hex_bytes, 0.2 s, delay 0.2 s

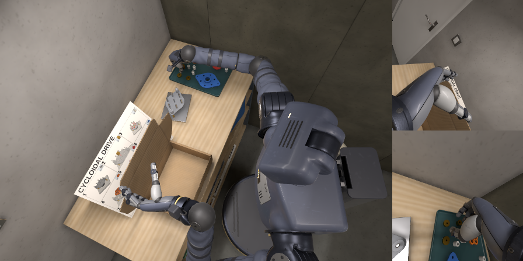R -215 1102 832, -1 100 2, -66 -3 75, 16, tips 15 26 124, 14 71 124, 6 43 74, -10 40 66, -21 39 60. L -254 749 180, -51 5 86, 82 -27 51, 96, tips 15 12 123, 21 -106 124, 4 -106 125, -13 -107 122, -28 -104 102. Base. Camera 1198, -10 91 40, 99 11 0

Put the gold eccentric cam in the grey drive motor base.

7A086A83B7EA80D9D6D44800800800800800800800800800800800800800800800800800800800800800000800800800800800800800800800800800800800800800800800800
